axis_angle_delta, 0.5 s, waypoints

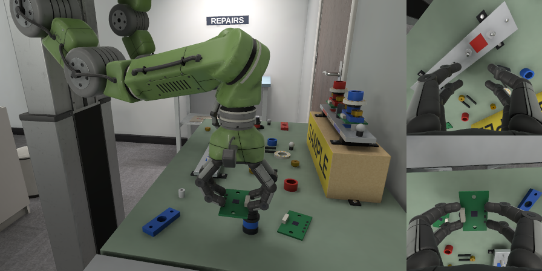R 421 -288 82, 1 0 -100, -100 1 -1, 38, tips 18 -29 132, 18 24 129, -18 29 131, -18 -29 131. L 354 137 99, 0 0 -100, 65 76 0, 47, tips 18 32 146, 18 -32 147, -18 -30 146, -18 30 146. Base. Camera 463 -732 366, -21 92 -33, 98 22 -2

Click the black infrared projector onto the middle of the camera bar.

right position: 0.0 0.0 0.0; gripper: 3.7; thumb: 0.0 0.1 0.0; index: 0.0 0.0 0.0; middle: 0.0 -0.5 -0.2; ring: 0.0 0.4 -0.1
left position: 3.9 2.5 -0.4; rotation: 0.00 -0.01 1.00 54.1; gripper: 4.6; thumb: 0.0 -0.1 0.0; index: 0.0 0.1 0.0; middle: 0.0 0.0 0.0; ring: 0.0 0.0 0.0
base: 0.0 0.0 0.0
